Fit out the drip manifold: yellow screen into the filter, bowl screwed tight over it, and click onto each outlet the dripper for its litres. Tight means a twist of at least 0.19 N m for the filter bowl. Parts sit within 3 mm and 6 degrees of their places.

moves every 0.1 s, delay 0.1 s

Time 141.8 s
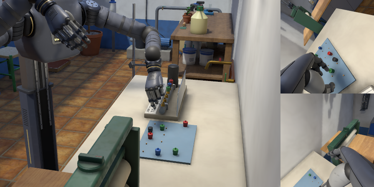C522 R459566532571567522520511403096t515488623i521606624m504606625r487607622l472604602e360583526 L521654594526596493527500596020t515478624i515429625m507456574r490460566l479461560e519601699

L489515461500508500500
L493514473499505499500
L496509487
L498503497499501500500
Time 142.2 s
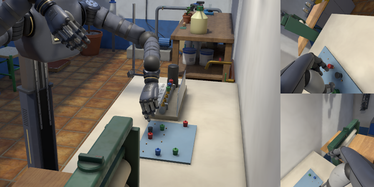C522 R459566531571567522520511403096t515488623i521606624m504606625r487607622l472604602e360583526 L516660577525596490539499592020t515478624i515429625m507456574r490460566l479461560e516604682

hold
L501499501500500500500
L500501500
L500507500
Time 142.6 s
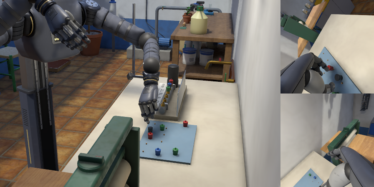C522 R459566532571567522520511403096t515488623i521606624m504606625r487607622l472604602e360583526 L516660576525596489540500592020t515478624i515429625m507456574r490460566l479461560e516605681

L500514500
L501518500
L501517500
L500515501
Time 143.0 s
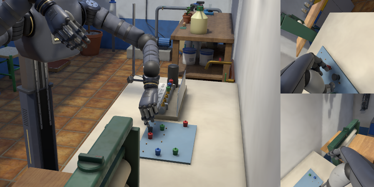C522 R459566532571567522520511403096t515488623i521606624m504606625r487607622l472604602e360583526 L516665576525596489539500592020t515478624i515429625m507456574r490460566l479461560e514607681

L500512500
L499507500
hold
hold
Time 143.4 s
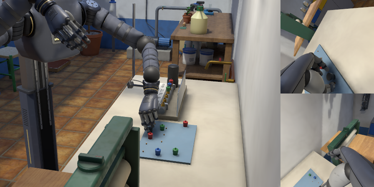C522 R459566532571567522520511403096t515488623i521606624m504606625r487607622l472604602e360583526 L516670576525596489540500592020t515478624i515429625m507456574r490460566l479461560e513609680

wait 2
Lt500497500i500503500
Lt500496500i500504500
Li500504500
Lt500497500i500504500
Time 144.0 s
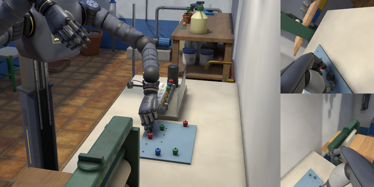C522 R459566532571567522520511403096t515488623i521606624m504606625r487607622l472604602e360583526 L516670576525596489540500592016t515475624i515432625m507456574r490460566l479461560e513610680

Li500504500
Lt500497500i500504500
Li500504500
Lt500497500i500504500
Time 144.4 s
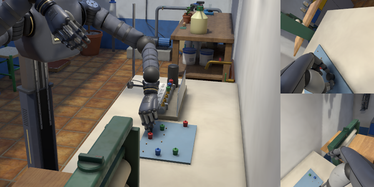C522 R459566532571567522520511403096t515488623i521606624m504606625r487607622l472604602e360583526 L516670576525596489540500592011t515472624i516437625m507456574r490460566l479461560e513609680

Lt500497500i500505500
Lt501495499i501506498
Lt502483495i503517494m500500498r500500498l500500498
Lt503472489i505526487m500500497r500500497
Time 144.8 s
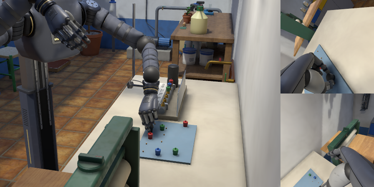C522 R459566532571567522520511403096t515488623i521606624m504606625r487607622l472604602e360583526 L516670576525596489540500592008t515471624i516439625m507456574r490460566l479461560e513609680

L500498500t503469487i505528486m500500497r500500497l501500497
L500489500t503469487i505529485m500500497r500500497
L501479503i505529486m500500497r500500497l501500498
L505470515500497500500m500500497r500500497l500500498
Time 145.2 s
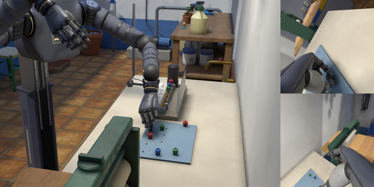C522 R459566532571567522520511403096t515488623i521606624m504606625r487607622l472604602e360583526 L516667576525596489540500592006t515469624i517440625m507456570r490460562l479461556e514609680

L509467529500493500500m500500497r500500497l500500498e512483531
L512469541500490500500e511482542
L514475548500489500500m500500497r500499497l500499498
L516479551500489500500
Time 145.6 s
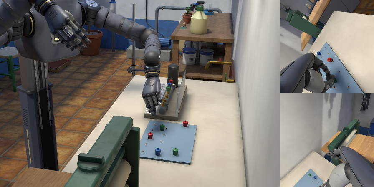C522 R459566532571567522520511403096t515488623i521606624m504606625r487607622l472604602e360583526 L520655589526596492529500596006t514469624i516440625m507456567r490460559l479461554e518602692

L515483551501488501500t505470488m500500497l500499498
L515484551501488501500
L516486552500488500500m500499498r499499499l500499499
L516488553500488500500
